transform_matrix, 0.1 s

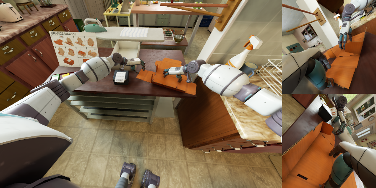R 832 -54 21, 34 -3 -94, 19 98 3, 119, tips 21 -13 151, 30 124 155, 6 130 155. L 828 241 32, 25 -32 -91, -61 68 -41, 37, tips 20 -30 153, 30 -86 154, 6 -87 154. Base. Head 18 55. Camera 172 23 625, 55 18 -82, 31 -95 0
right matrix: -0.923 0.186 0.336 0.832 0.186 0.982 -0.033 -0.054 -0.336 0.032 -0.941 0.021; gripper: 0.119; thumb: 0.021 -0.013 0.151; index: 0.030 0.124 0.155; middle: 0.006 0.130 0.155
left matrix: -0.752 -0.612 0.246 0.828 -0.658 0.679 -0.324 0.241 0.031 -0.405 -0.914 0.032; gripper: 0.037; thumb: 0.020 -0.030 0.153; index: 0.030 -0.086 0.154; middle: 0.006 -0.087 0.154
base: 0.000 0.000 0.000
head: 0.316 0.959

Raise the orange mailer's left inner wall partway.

right matrix: -0.930 0.171 0.325 0.832 0.167 0.985 -0.040 -0.058 -0.327 0.017 -0.945 -0.004; gripper: 0.105; thumb: 0.026 -0.009 0.152; index: 0.035 0.113 0.157
left matrix: -0.752 -0.612 0.244 0.830 -0.658 0.679 -0.327 0.236 0.035 -0.406 -0.913 0.029; gripper: 0.038; thumb: 0.021 -0.028 0.154; index: 0.030 -0.087 0.154
